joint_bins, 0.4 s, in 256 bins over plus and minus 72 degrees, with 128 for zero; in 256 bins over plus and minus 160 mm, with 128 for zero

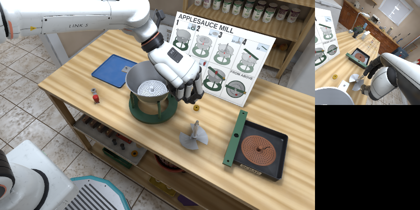R joints 12 11 98 -63 74 68, 600 -242 215, 1 -5 -100, 14 -99 5, 32, tips 21 40 176, 33 93 178, 9 93 178, -14 57 94, -30 55 84. Torso joints 462. Base. Camera 212 -464 729, 46 40 -79, 62 -79 -3

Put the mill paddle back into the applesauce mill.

141 134 131 130 113 132 60 128 128 128 128 128 128 128 128 128 128 128 128 128 128 128 128 128 128 128
